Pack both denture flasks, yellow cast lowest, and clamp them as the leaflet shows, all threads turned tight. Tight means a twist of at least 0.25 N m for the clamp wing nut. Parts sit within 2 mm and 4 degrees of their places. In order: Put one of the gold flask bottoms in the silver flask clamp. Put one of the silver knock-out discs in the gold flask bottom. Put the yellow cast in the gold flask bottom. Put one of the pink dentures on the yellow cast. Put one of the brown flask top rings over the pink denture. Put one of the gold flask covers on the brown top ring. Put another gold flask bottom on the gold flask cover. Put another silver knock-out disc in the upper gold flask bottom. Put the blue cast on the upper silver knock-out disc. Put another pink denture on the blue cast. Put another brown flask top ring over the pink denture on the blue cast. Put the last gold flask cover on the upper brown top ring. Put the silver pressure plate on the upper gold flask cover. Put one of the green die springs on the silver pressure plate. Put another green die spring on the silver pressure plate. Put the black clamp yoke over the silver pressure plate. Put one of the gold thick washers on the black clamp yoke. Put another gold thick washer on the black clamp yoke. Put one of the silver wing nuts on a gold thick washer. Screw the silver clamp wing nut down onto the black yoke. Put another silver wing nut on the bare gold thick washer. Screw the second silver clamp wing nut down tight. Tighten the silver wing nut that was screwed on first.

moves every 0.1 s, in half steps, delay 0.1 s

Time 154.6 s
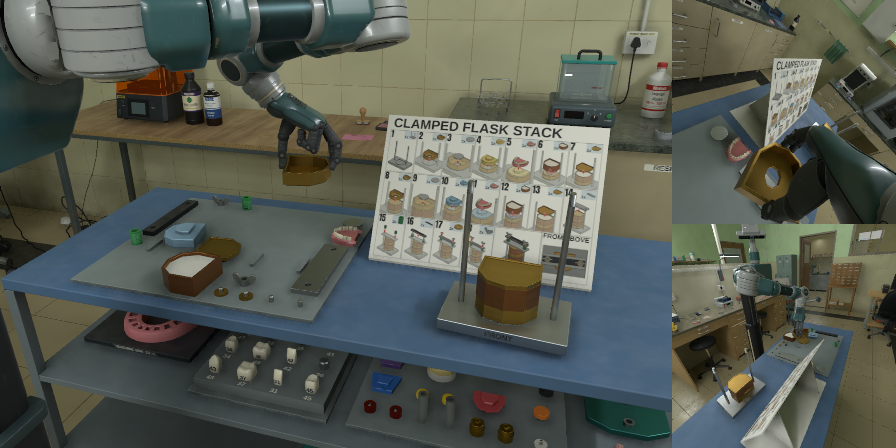C525 R485586511500600500600500493080t515499625i524594625m506595625r490543556l478542551e509515454

R558468452500540500500
R560468453500540500500
R560468453498542499500
R559468455498542499500
R557468454500540500500
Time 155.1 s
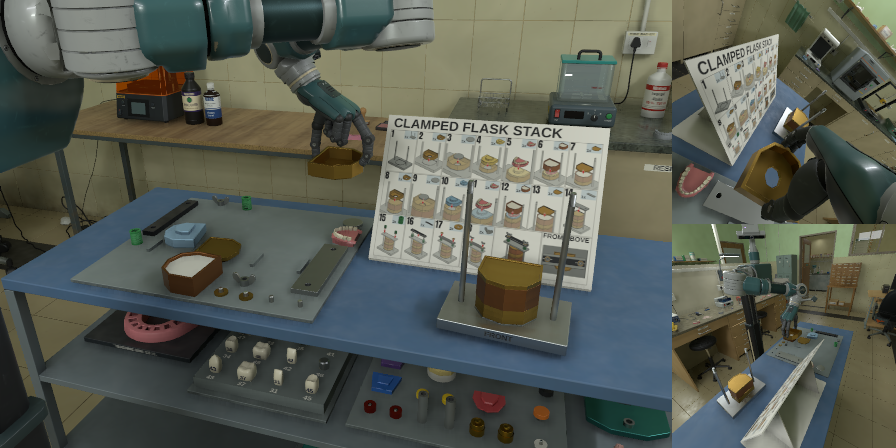C525 R501579500499600500591500458080t515499625i524594625m506595625r490543556l478542551e516514442

R557468454501540498500
R560468453501540498500
R560468453498542499500
R558468452500542500500e509454462
R557466454500540500500e507458466
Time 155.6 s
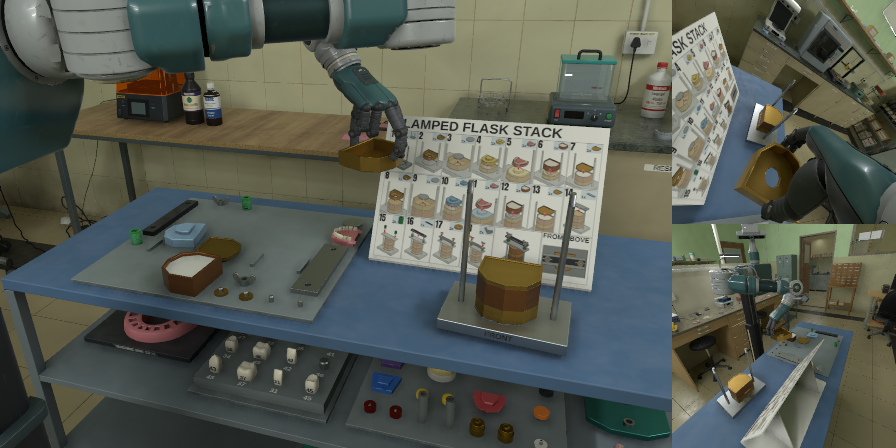C525 R516572488500600500571500429080t515499625i524594625m506595625r490543556l478542551e520512430

R557468454500540500500e507470461
R558472452498540499500e506480463
R560474453501542498500e505480467
R559478455501542498500e503480470
R557484454500542500500e503488475
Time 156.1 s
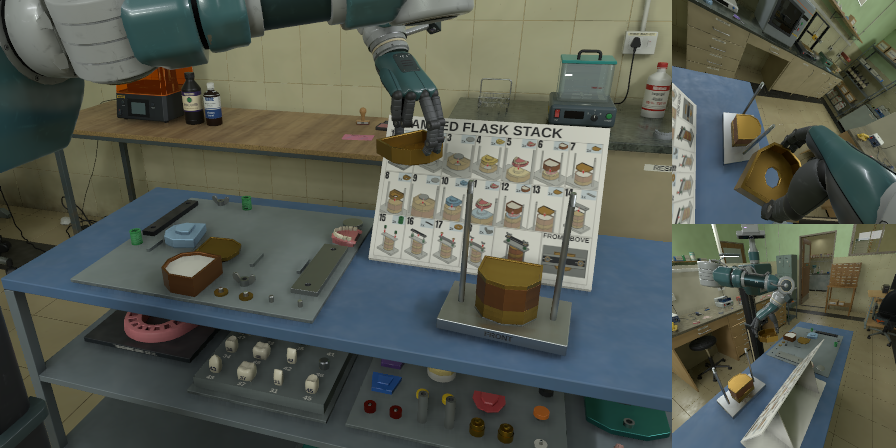C525 R532566477500600500541501409080t515499625i524594625m506595625r490543556l478542551e522504421

R557488454498540499500e502492477
R558492452498540499500e502496481
R558492452501540498500e502496486
R558494452501540498500e502498487
R558494452501540498500e502500492
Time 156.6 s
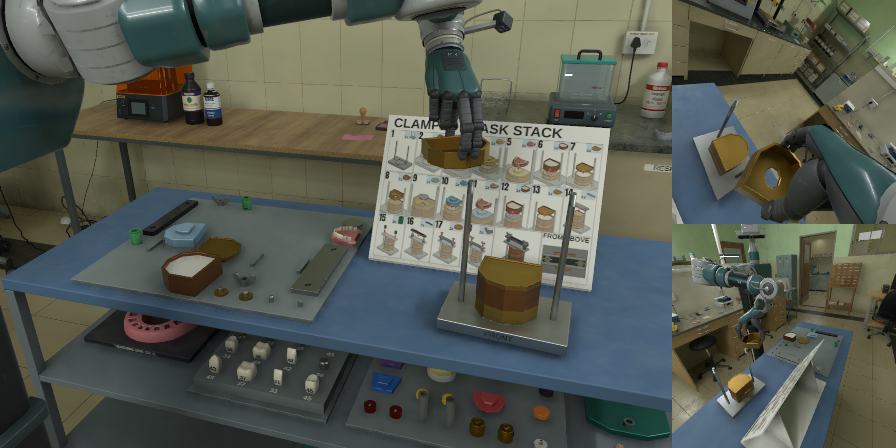C525 R547565465500600500507500400080t515499625i524594625m506595625r490543556l478542551e523502414

R557494454500540500500e501502498
R557496454500540500500e500502504
R557502454499540497500e501508512
R554512455499540497500e500512518
R540544466501530498500e501522525
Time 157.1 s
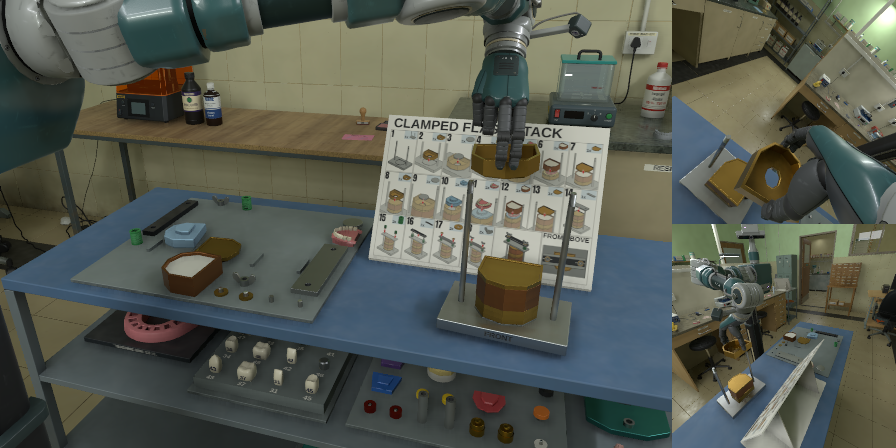C525 R563566454500600500472500404080t515499625i524594625m506595625r490543556l478542551e523502413

R524576478500518500500e499534530
R507596490500508500500e498538537
R500600496
R496600498
R495598497
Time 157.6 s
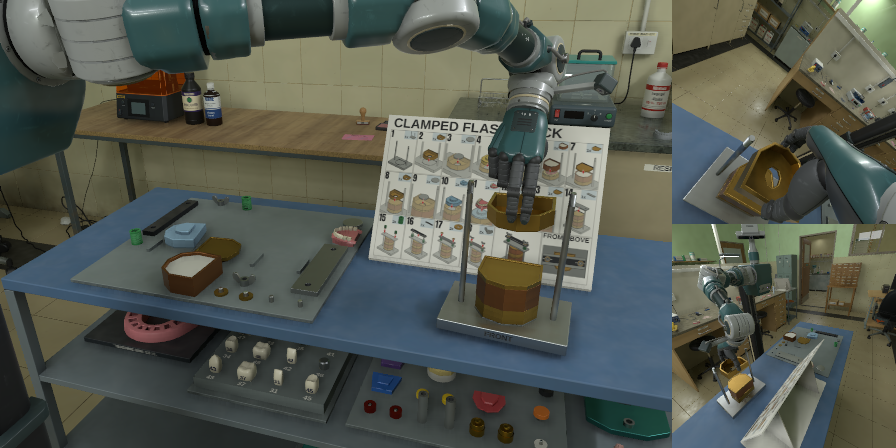C525 R568587450499600500460499408080t515499625i524594625m506595625r490543556l478542551e523510419

R495586497
R495566497i495479500m503480498
R495536497
hold
hold
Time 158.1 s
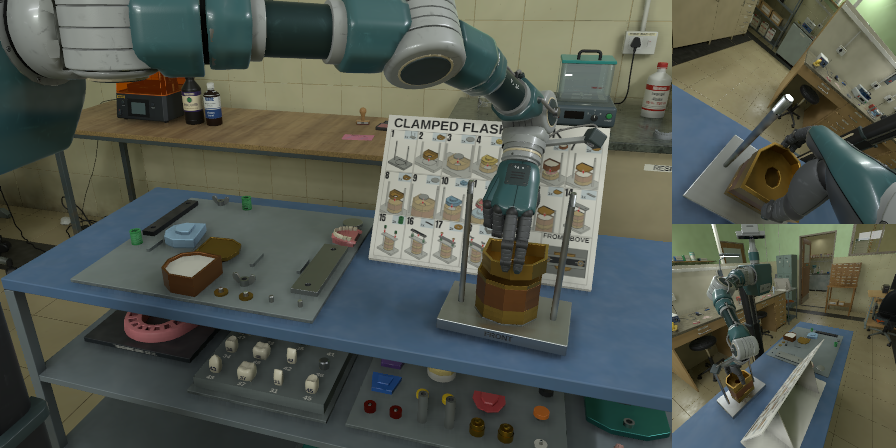C525 R568605450499600500460499408080t515499625i524594625m507595625r490543556l478542551e521520426

hold
hold
hold
R493492497
hold
hold
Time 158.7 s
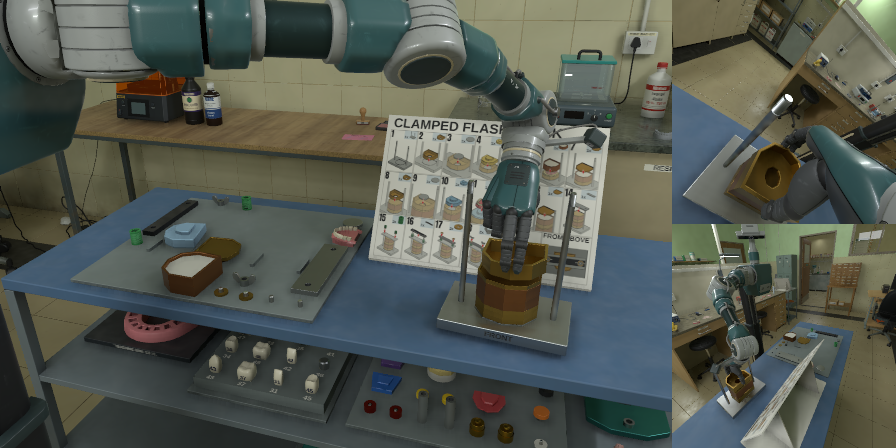C525 R568605450499600500460500408080t515499625i524594625m507595625r490543556l478542551e521520426

hold
hold
R489498495498498504500
R484504492499498506500
R486510493
R492512494
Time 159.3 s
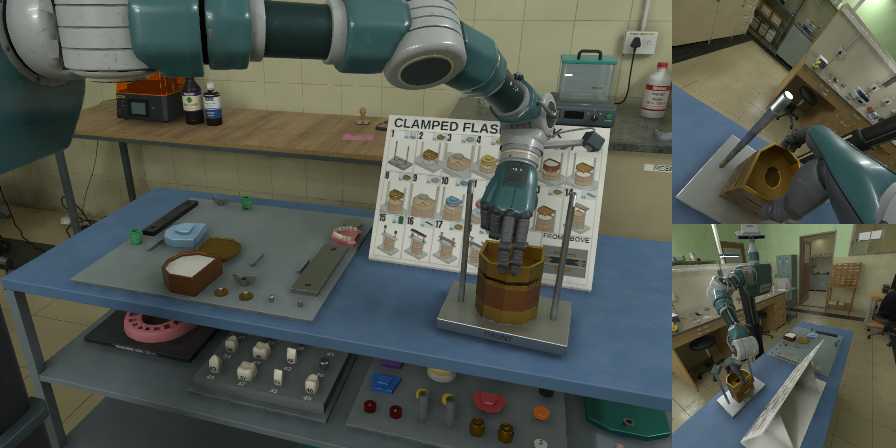C525 R566606449497600499461498408080t515499625i524594625m507595625r490543556l478542551e522520426

R495510497
R496514498
R496516500
R497518501500498500500
Rt501540496i499480500m499482498
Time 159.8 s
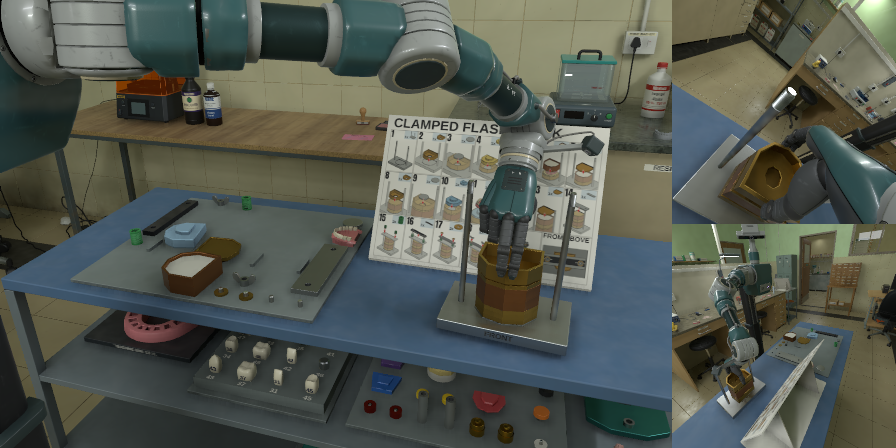C525 R566607449497600499460498408080t516499625i523594625m507594625r490543556l478542551e521522427

hold
hold
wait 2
R495506496
R496498494
hold
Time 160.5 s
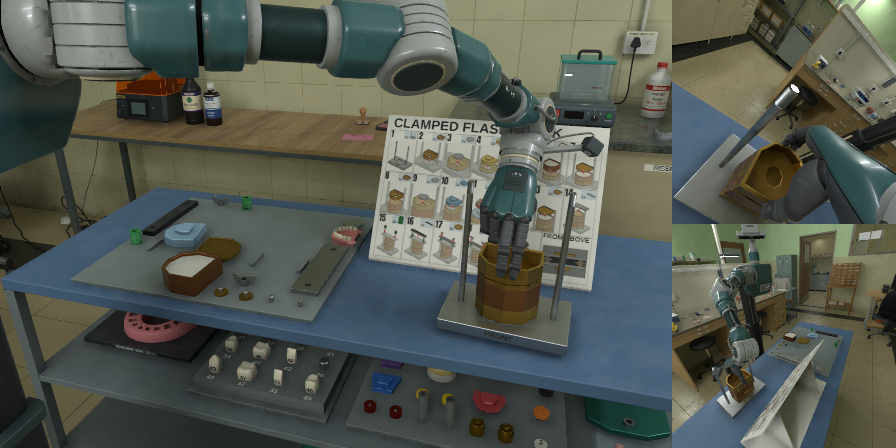C525 R566607449496600499461498408080t516499624i524594625m506595624r490543556l478542551e521523428

hold
R495504497
R496510498
R496510498
hold
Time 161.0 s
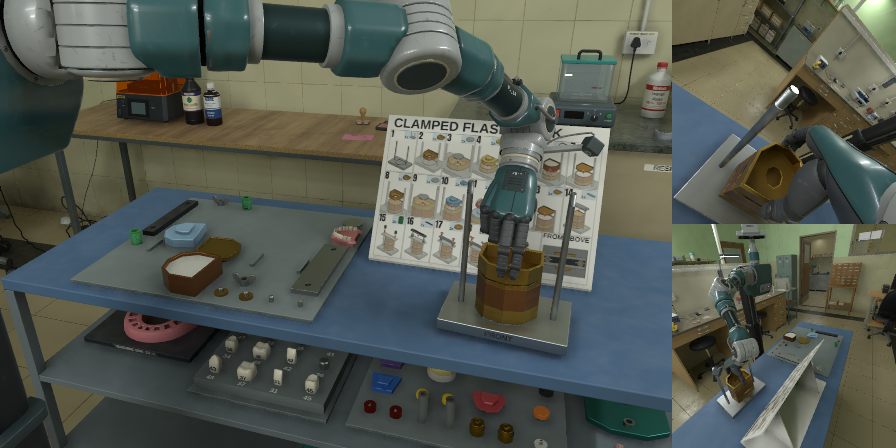C525 R566607449496600499461498408080t516499624i524594625m506595624r490543556l478542551e521522427

hold
R496504498
R496498500500498500500
R494498499
R492498498
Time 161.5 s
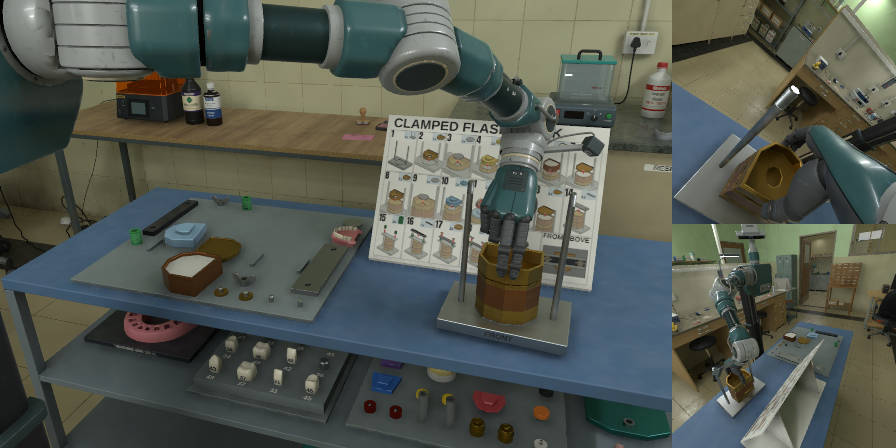C525 R566607449496600499462497408080t516499624i524594625m506595625r490543556l478542551e521523427

R491498496501502498500
R490500493500504500500
R494500490500500500500
R495498491500496500500
R499498493
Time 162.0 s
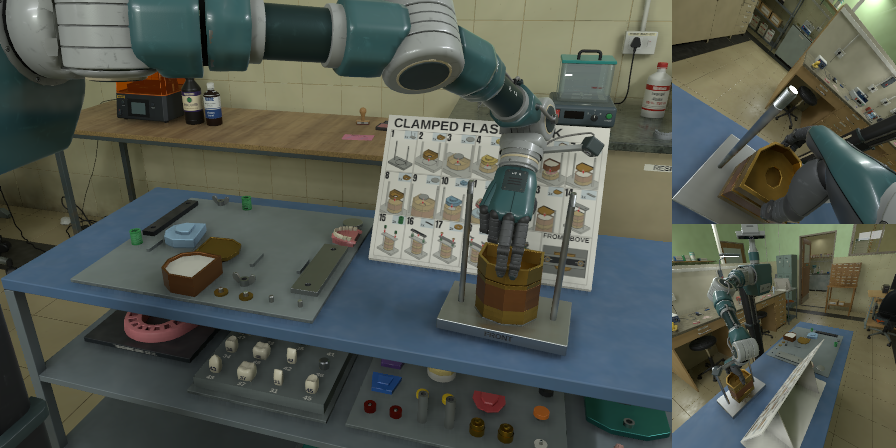C525 R566607449496600499461497408080t516499624i524594625m506595625r490543556l478542551e521522426

R501500494500500500500
R500500496500502500500
R501500498500504500500
R497500501501500498500
R495498502501496498500
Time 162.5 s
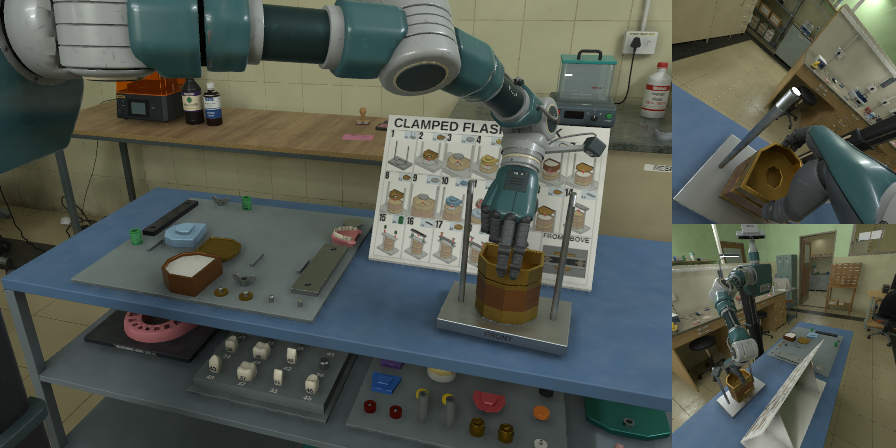C525 R567607449496600499460497408080t514499624i524594625m506595625r490543556l478542551e521523427

R494498499t504540497m500481499
R495500496500500500500
R495504496
R496510498
R496510498
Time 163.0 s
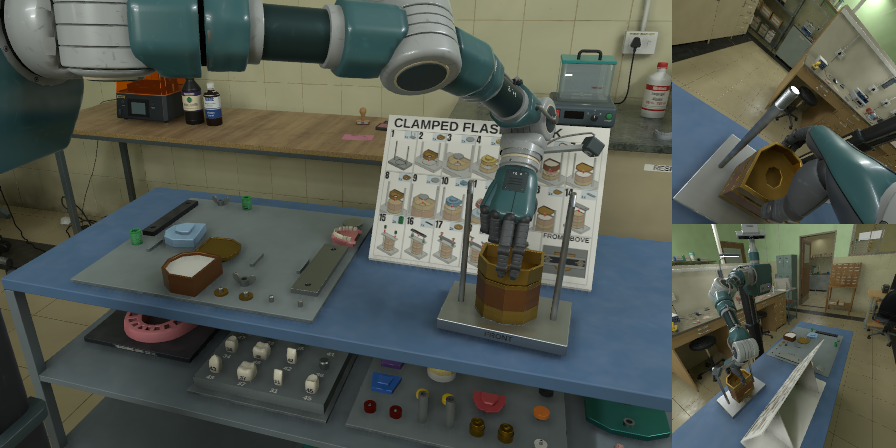C525 R566607449496600499461497408080t516499624i524594625m506595625r490543556l478542551e521522427

hold
R496510498
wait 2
R495498497
R495486497
R495486497
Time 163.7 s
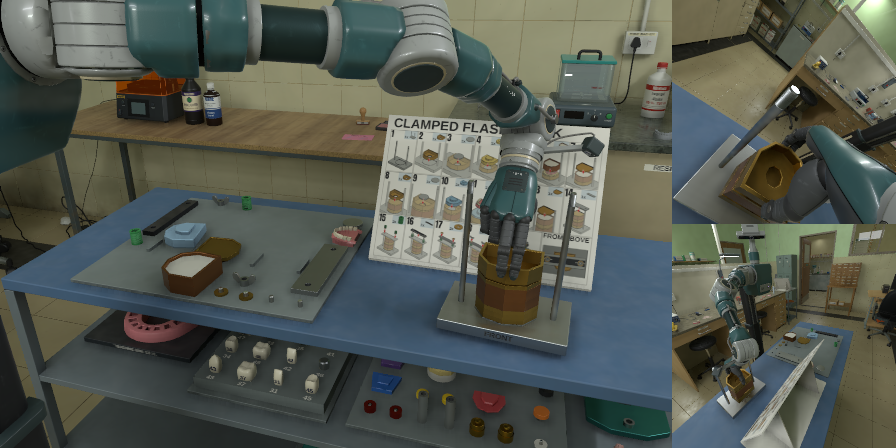C525 R566607449496600499461497408080t516499624i524594625m506595625r490543556l478542551e521523427

hold
hold
hold
hold
R495498497
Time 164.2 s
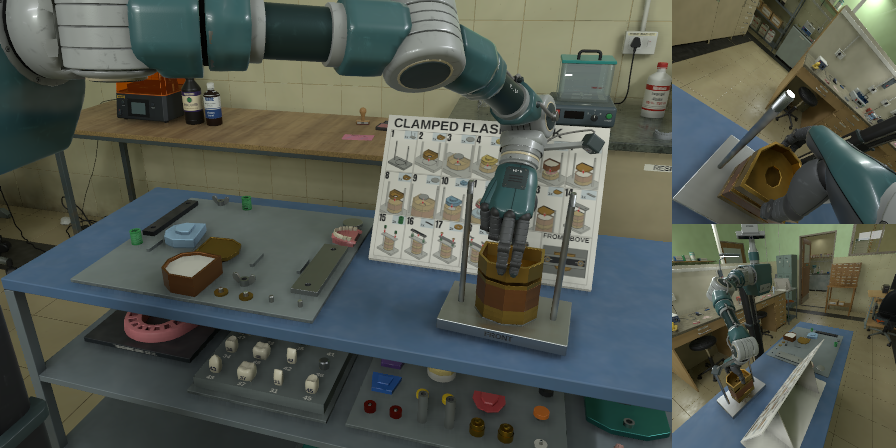C525 R566606449496600499461497408080t516499625i524594625m506595625r490543556l478542551e522521425

R495504497503498499500
R495508497
R495508497
R496508498
R497510501502498501500t500540496
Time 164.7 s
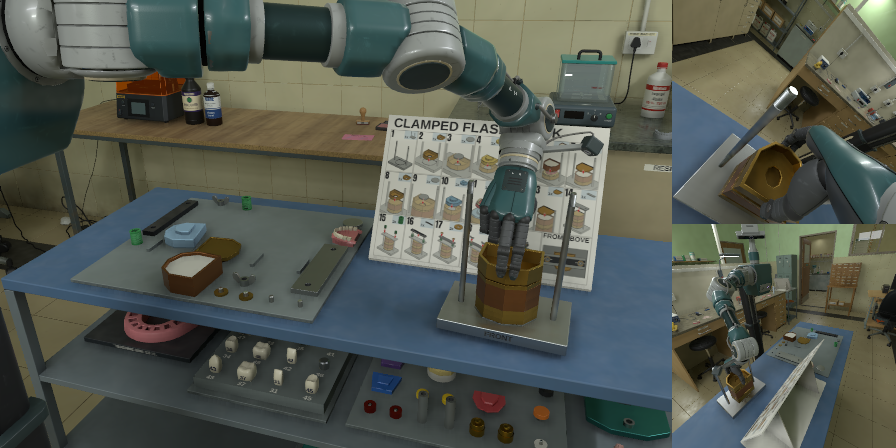C525 R566607449496600500462498408080t517499625i524594625m506595625r490543556l478542551e521522425

hold
hold
hold
R498504499
R499498497503500499500
R499498497
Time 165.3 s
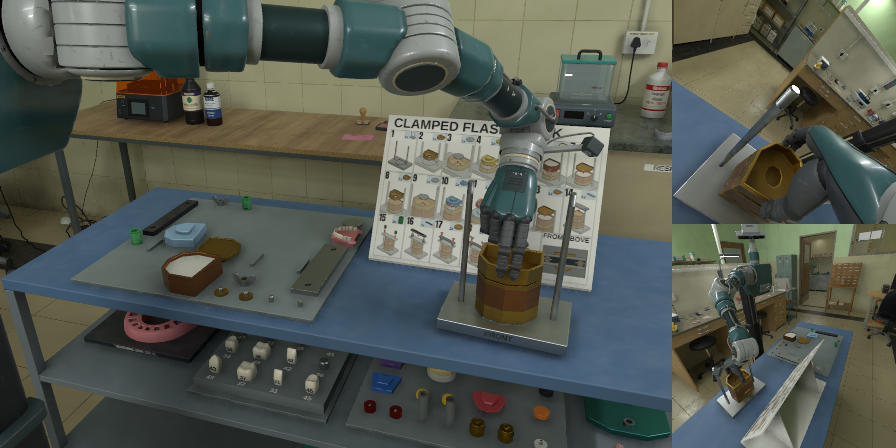C525 R566607449496600500462498407080t517500624i524594625m506595625r490543556l478542551e521523427

hold
R498502499
R497506501
hold
hold
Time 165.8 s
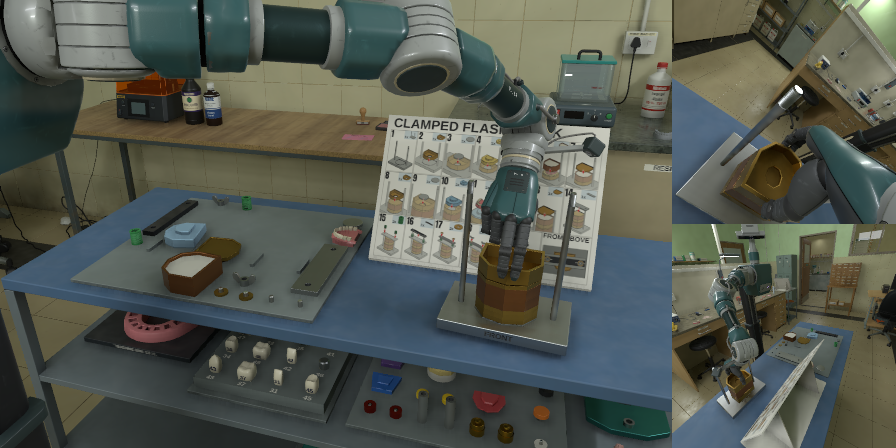C525 R567608450496600500462499407080t515500624i524595625m506595625r490543556l478542551e521523426

R496498500500498500500
R496494500
R494494499
R492496498
R491496496498502499500
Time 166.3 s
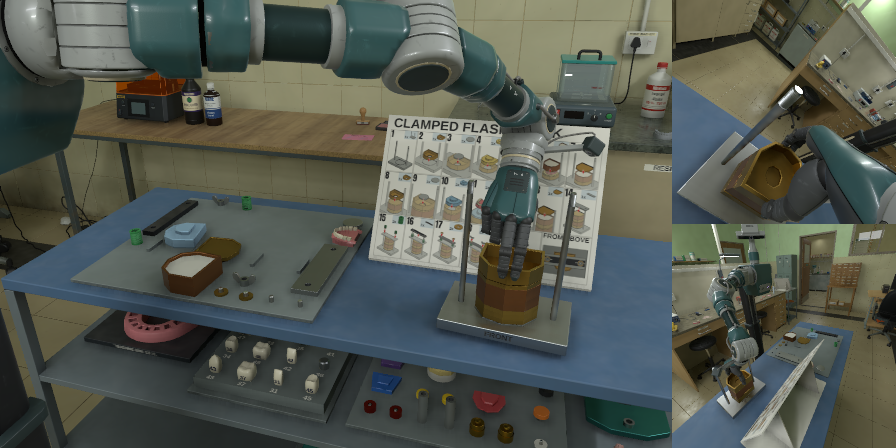C525 R567607450496600501463500407080t515500624i524595625m506595625r490543556l478542551e521522426

R492496494498504499500
R494496493500500500500
R497496492500496500500
R498496495
R500496496
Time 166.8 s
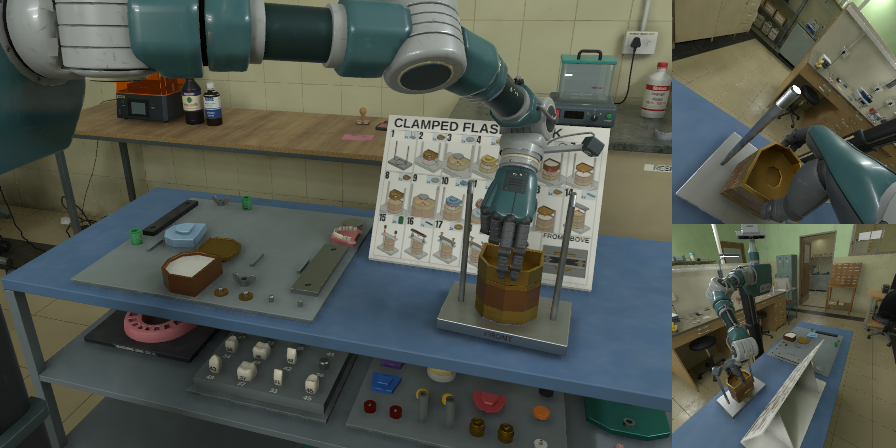C525 R566607450496600501463500407080t516499624i524594625m506595625r490543556l478542551e522522424

R499496497500504500500
R498496499
R496496503500500500500
R495496502498496499500
R494496499
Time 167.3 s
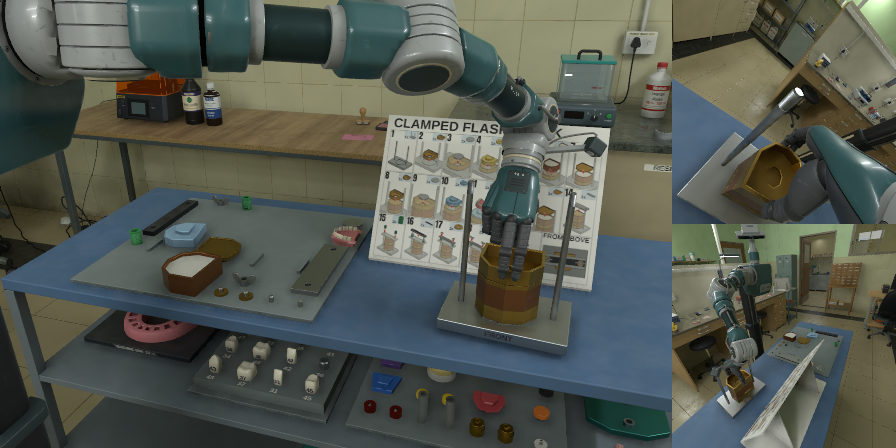C525 R567607449496600501462500408080t515500624i524594625m506595625r490543556l478542551e521522425

R493496497500500500500
R495500497
R496502498
R496502500
hold
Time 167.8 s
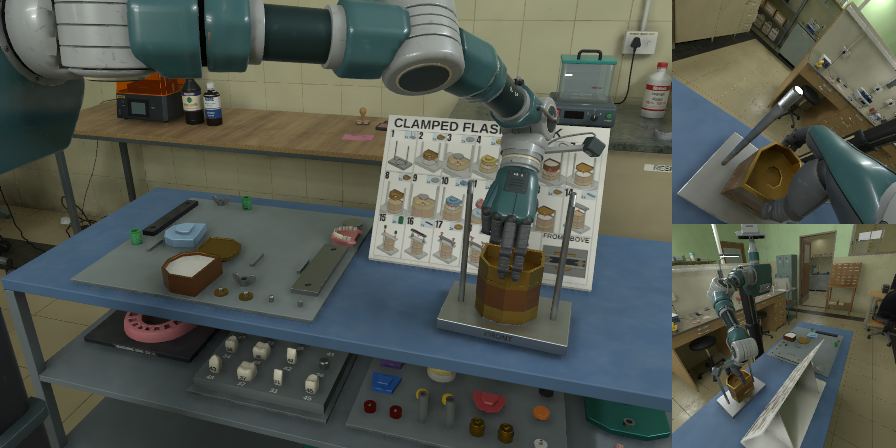C525 R567608450497600501462500407080t515500624i524594625m506595625r490543556l478542551e521522425

hold
R496498500
R495494502497498501500t503539496i498478500
R493494501
R489496499
R489496495500502500500
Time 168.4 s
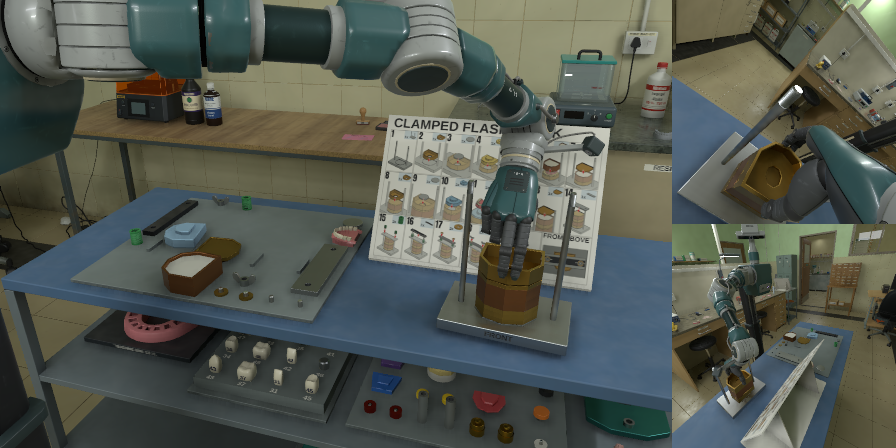C525 R567607450496600500463499407080t516500624i524595625m506595625r490543556l478542551e521522426

R491496491500504500500
R494496490500502500500
R498496490500498500500
R502496492
R503496495
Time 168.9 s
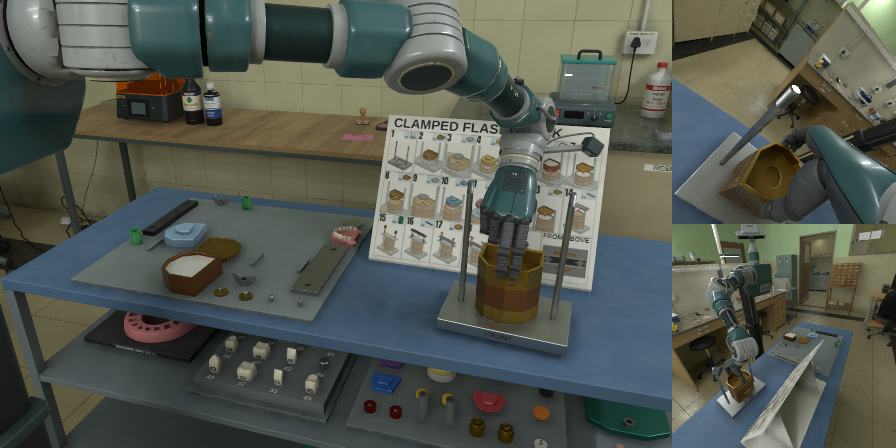C525 R566607449496600501463500407080t517499624i524594625m506595625r490543556l478542551e522522424

R503496499498502499500
R501496503498504499500t501540496m501481497
R496496505498500499500
R494496504500496500500
R492496498
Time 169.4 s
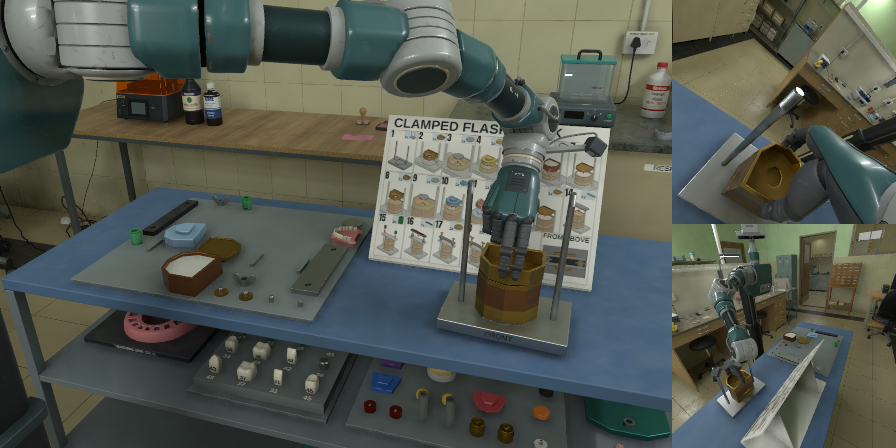C525 R567607450496600500462499408080t515500624i524594625m506595625r490543556l478542551e521523426

R492496494500500500500
R493500497
R496502498
hold
R496502498
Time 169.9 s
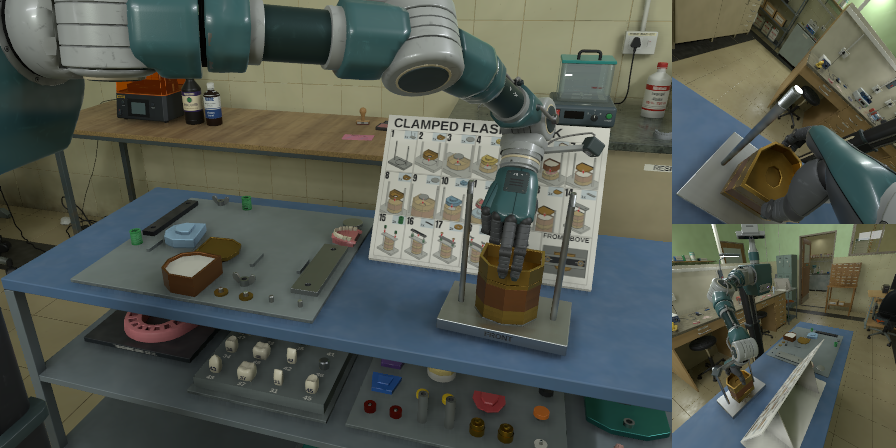C525 R567608450496600501463499407080t516500624i524594625m506595625r490543556l478542551e521523425

hold
hold
R493490497
R491478496
R491478496
hold
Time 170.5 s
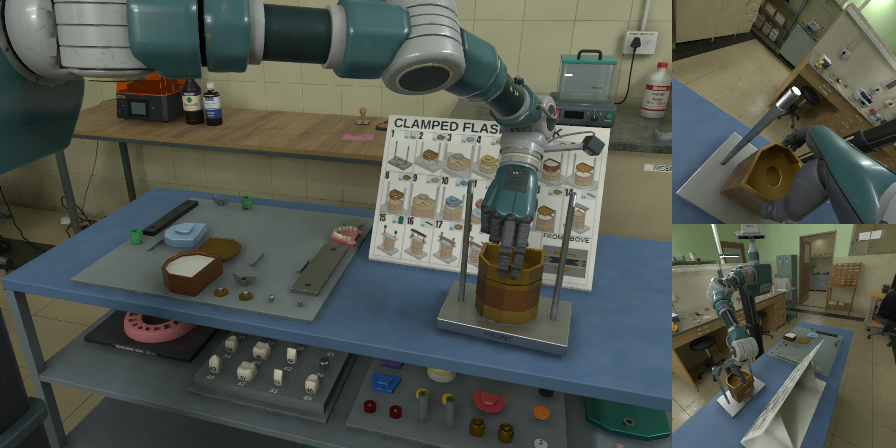C525 R567607450496600501463499407080t516499624i524594625m506595625r490543556l478542551e522522424

hold
hold
hold
R496500498
R496504498501502498500e496504518
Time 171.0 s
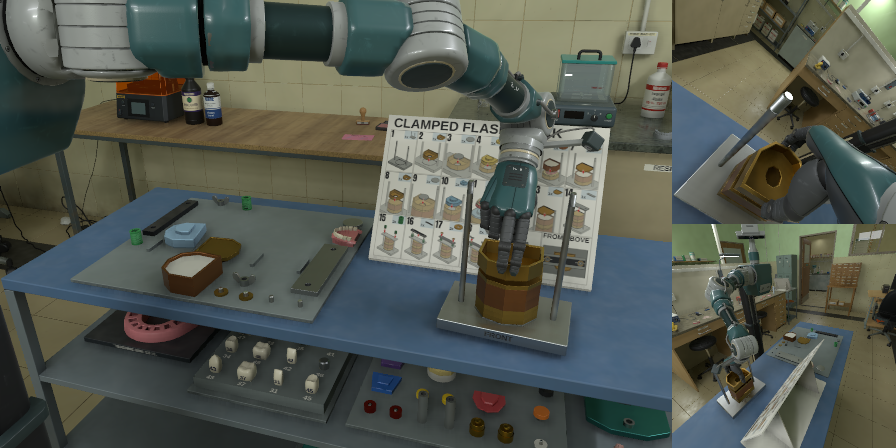C525 R566605449496600500463499407080t516499624i524594625m506595625r490543556l478542551e522521423

R496508498e494506517
R498506499500502496500
R498506499
R497506501499502497500
hold
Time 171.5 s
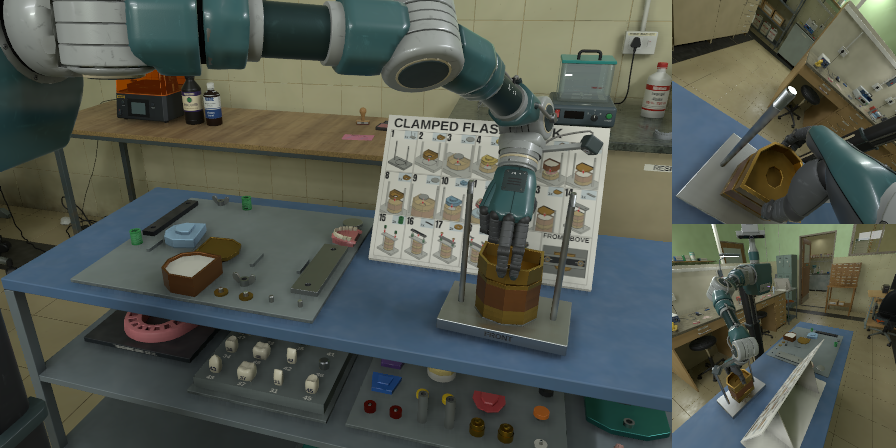C525 R566607449498600500461499408080t515500624i524594625m506595624r490543556l478542551e521521425

hold
R499502497
R501498498
hold
Rt504540496
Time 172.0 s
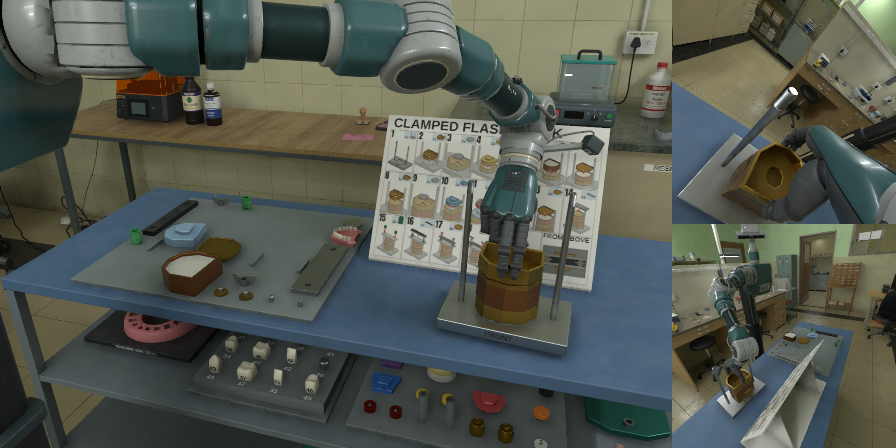C525 R567607450498600500461499408080t515500624i524594625m506595624r490543556l478542551e521522426

R496498498
hold
hold
R496498498500500500500
R494496499
hold
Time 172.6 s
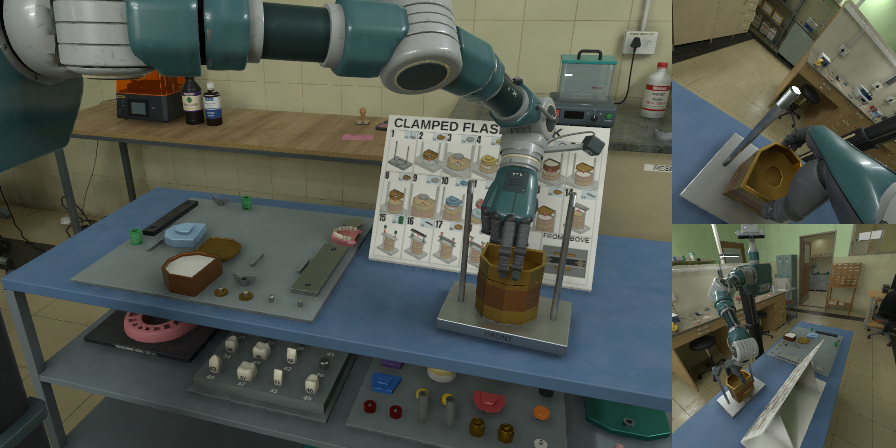C525 R567608450498600500461500408080t515500624i524594625m506595624r490543556l478542551e521522426

Rt505540496i497478500
hold
hold
R495500497t501520501i499489501m500490500
Rt499500500i501500500m501500500
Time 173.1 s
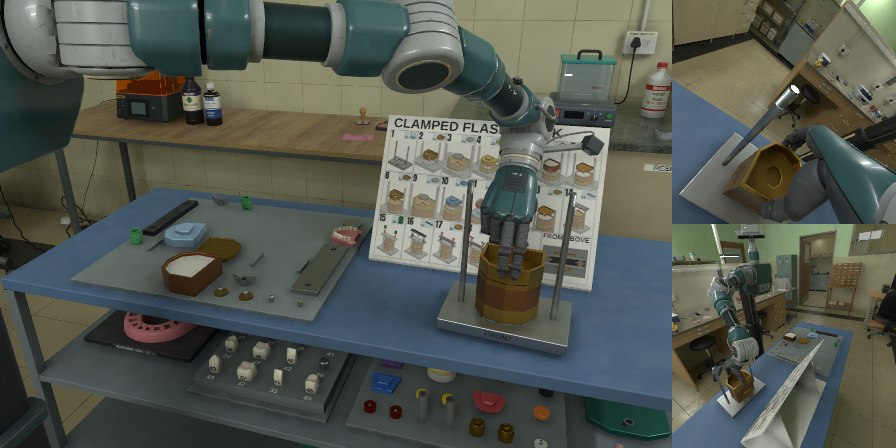C525 R567607450498600500461500408080t516500624i523594625m506595624r490543556l478542551e521522426

Rt499499500i500501500m500501500
Rt499499500i500502500m500502500
Rt500499500i500502500m500502500
Rt500498500i500502500m500502500
Rt500493499i500505500m500508500r500499504l500498503
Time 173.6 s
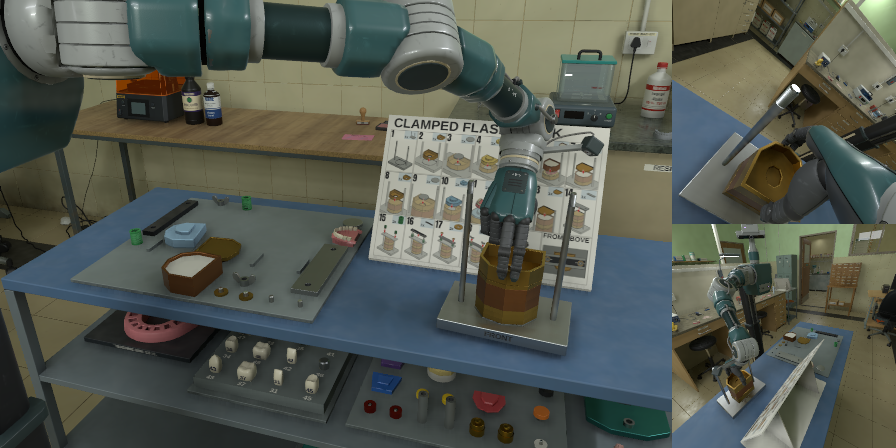C525 R567608450498600500461500408086t515497624i524598625m506598625r490543556l478542551e521522426

Rt500492499i499504500
Rr500498507l501498506
Ri500503500l500500504
Rm500500501r500500504l501500503
Rr500500502l500500502
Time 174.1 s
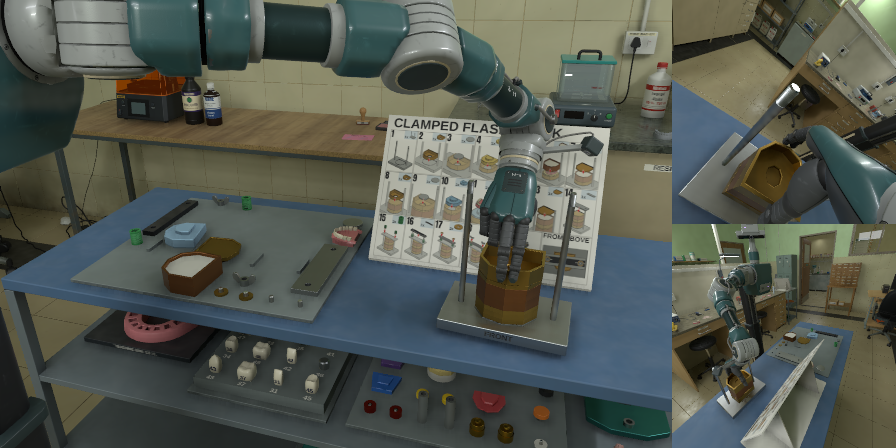C525 R567608450498600500461500408096t515488623i523603625m506606625r490541562l478540556e521522426

Rr500500502
Rl500500502
Rr500500502
Rr500499501
Rl501499501
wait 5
R496488498
R496476498
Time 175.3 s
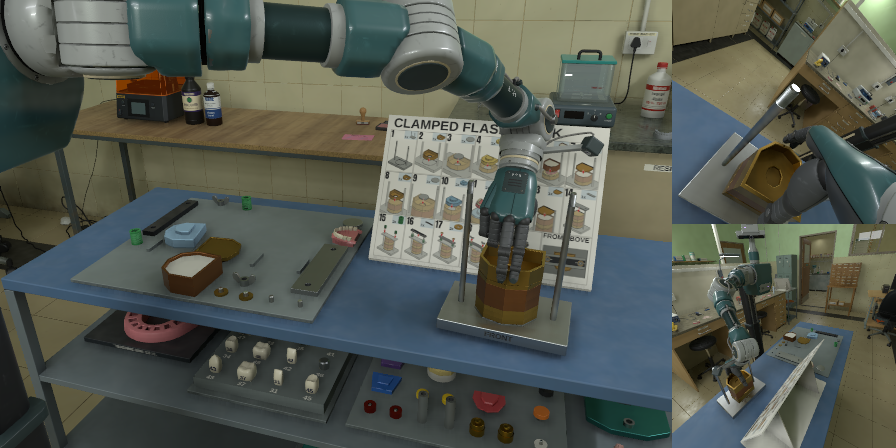C525 R567608450498600500461500408096t515488623i524605625m506606626r490540566l479539560e521522426

R495462497501500498500
R495452497499500497500
R495458497499500497500
R496476498
hold
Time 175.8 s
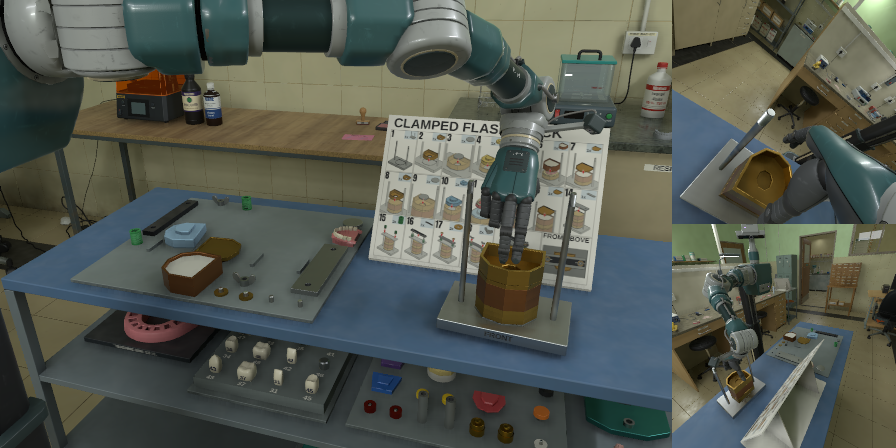C525 R567599450500600500461500408096t515488623i524605625m506606626r490540566l479539560e522517422

R496498498
hold
hold
Ri499500500m500493500
Ri496501500m499470495
Ri493501499m499446474
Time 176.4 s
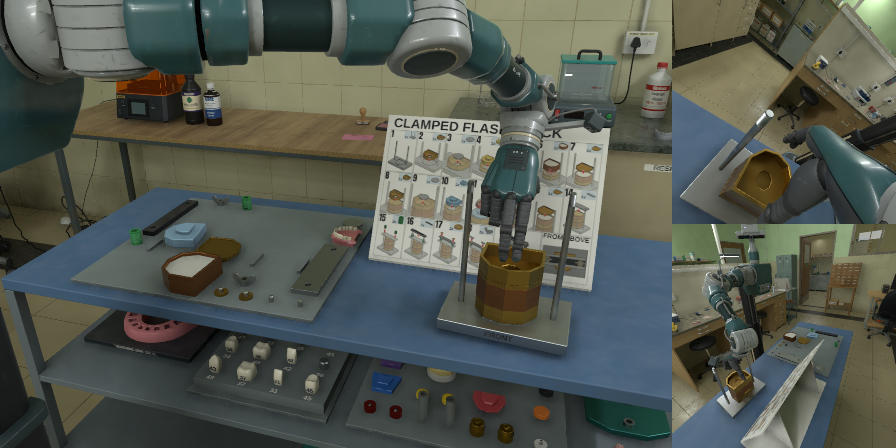C525 R567599450500600500461500408096t515488623i524605625m506604626r490540566l479539560e523517422

Ri493500499m500448458
Ri497501500m499468457
Ri498503499m500489473
Ri499503499m501498489
Rt500499500m501500495
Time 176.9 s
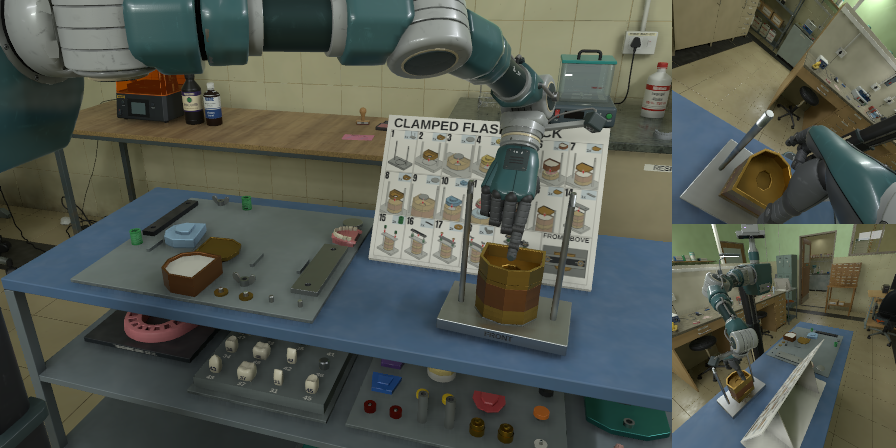C525 R567599450500600500461500408071t515488623i517604624m505544579r490540566l479539560e523517422

R496492498t500502501i499498501
R496466498t500508501i499492501
R496432498t500512501i499489501
R495402497t499511501i499487501
R495388497t500512500i500487500e500456476
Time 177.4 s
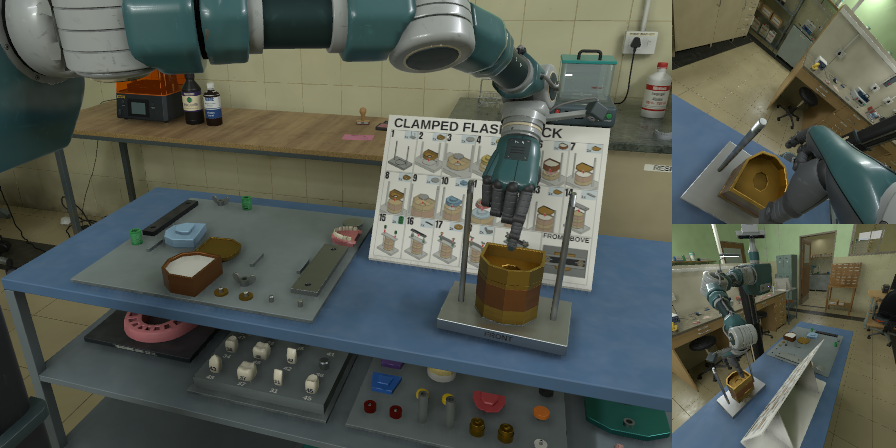C525 R567593450500600500461500408060t516495624i515597625m506544574r490540566l479539560e523514419

R495388497500496500500t500502500i500498500
R496398498498490499500t500510500i500491500m500500499r500501499l500500499
R496428498498478499500t500502500i500498500m500499500r500501500l500501500
R496456498500466500500t500504500i500495500m500500501l500501500
R496482498499450502500t500502500i500497500m500500501r500500501l500500501
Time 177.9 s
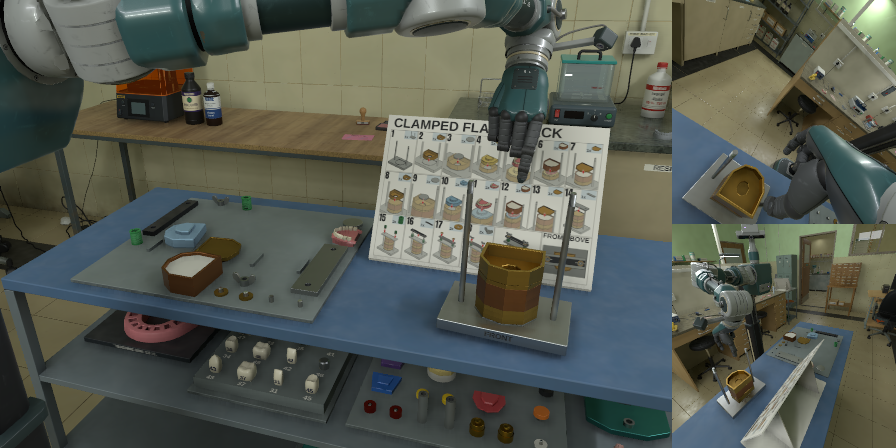C525 R567568450500600500468500405041t515508625i515584626m506544574r490540565l479539559e523505412

R496492498500438500500t500515499i501484499m500500498r500500498l500500498
R497498496500422500500t499500500i500501500m500500499r500499500l500499500
R496498498500416500500t500499500i500504500m499500500e499504446
R496498498498432499500m500500501r500500501l500500501
R496498498500454500500
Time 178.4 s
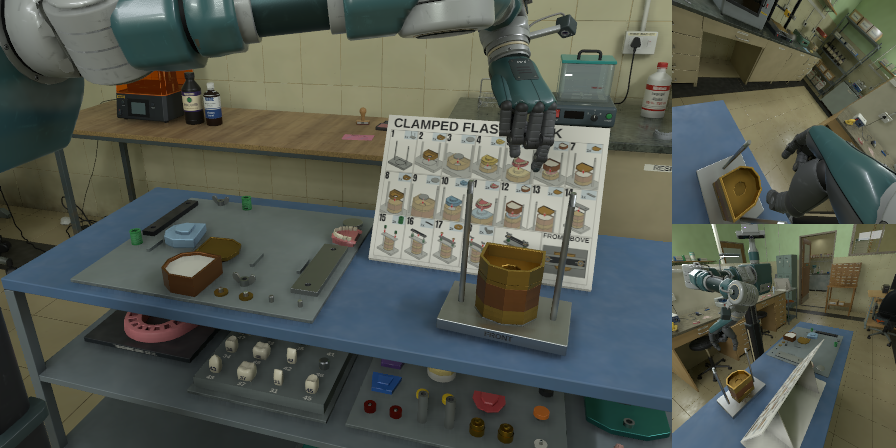C525 R567566450500600500525500403035t515512625i515581626m506543573r490540565l479539559e524506401

R496498498500470500500
R496494498500474500500
R496476498500474500500
R494456504500472500500
R488442530500472500500
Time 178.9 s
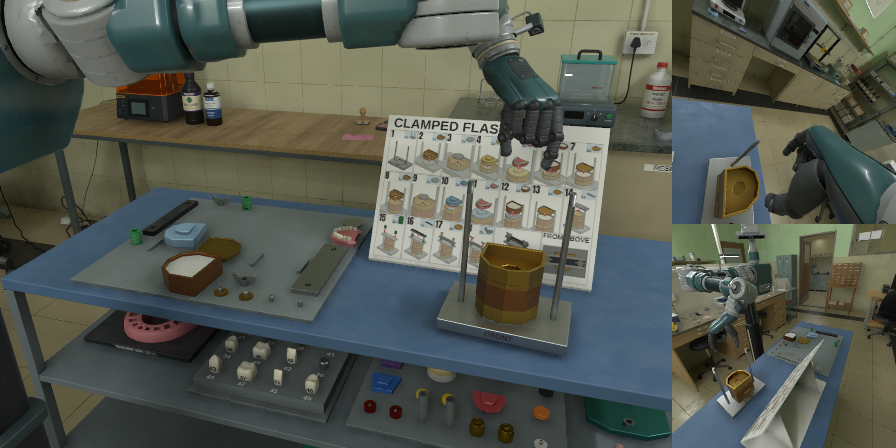C525 R567564450500600500554500416039t515510625i515584625m506543574r490540566l478539559e523508394

R481444559500472500500
R473462591500468500500
R466484605500462500500
R460496612500460500500
R458498608502460501500
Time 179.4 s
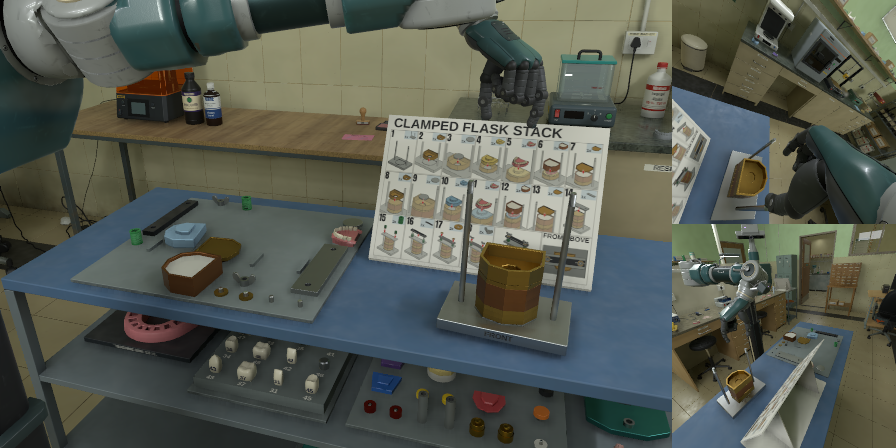C525 R562554466500600499575500433039t515510625i515584625m506543574r490540566l478539559e523502403

R452498606502460501500
R447498603503460499500
R441498602501460498500
R437498601500460500500
R433500599502460501500e482484567
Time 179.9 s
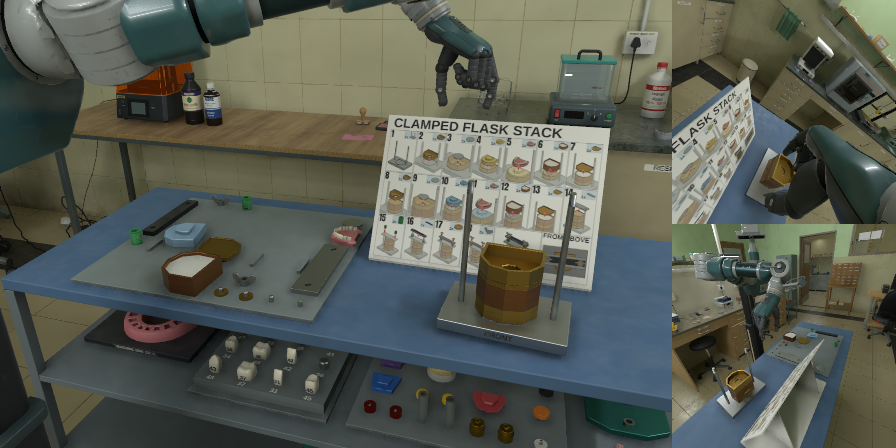C525 R551554493500600500593500463039t515510625i515584625m506543574r490540566l478539559e521497420

R431498595502462501500e479484563
R426498591502462501500e477486562
R421498589502462501500
R417498587503462499500
R414498583501462498500
